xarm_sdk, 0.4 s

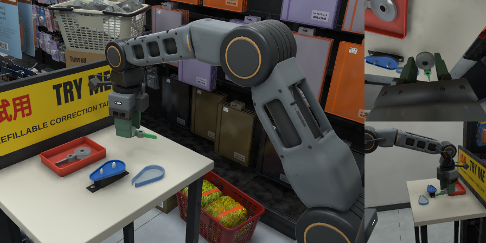R 571 123 74, 1 0 -100, 61 -79 1, 41. Base. Camera -157 485 497, 73 -52 -45, -57 -82 4
arm.set_servo_cartesian([571.2, 122.5, 74.0, 179.5, -0.4, 37.6])
arm.set_gripper_position(368)
base.move(0.0, 0.0, 0.0)

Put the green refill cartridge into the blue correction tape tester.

arm.set_servo_cartesian([568.9, 124.2, 74.3, 179.6, -0.4, 35.0])
arm.set_gripper_position(269)
base.move(0.3, 0.0, 0.0)
